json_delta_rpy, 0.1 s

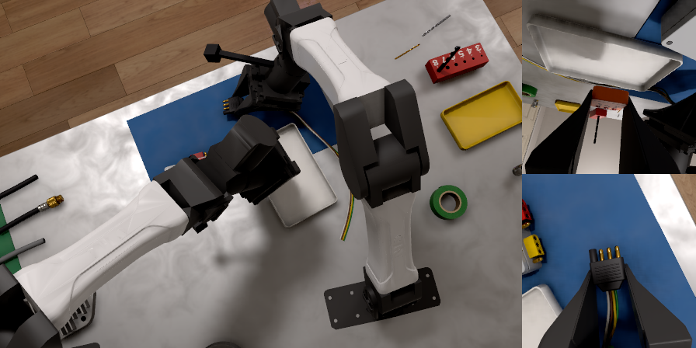R 463 -124 27, -9 43 -90, 99 -9 -15, 32. L 305 -143 77, 20 -60 -77, 95 31 0, 33. Camera 127 -97 902, 22 -5 -98, -21 -98 0

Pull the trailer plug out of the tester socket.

{"right": {"position": {"x": 0.0, "y": 0.2, "z": -2.5}, "grip": 0.29}, "left": {"position": {"x": -1.8, "y": -8.3, "z": -13.3}, "rotation": {"roll": 0.0, "pitch": 0.0, "yaw": -0.1}, "grip": 0.30}}
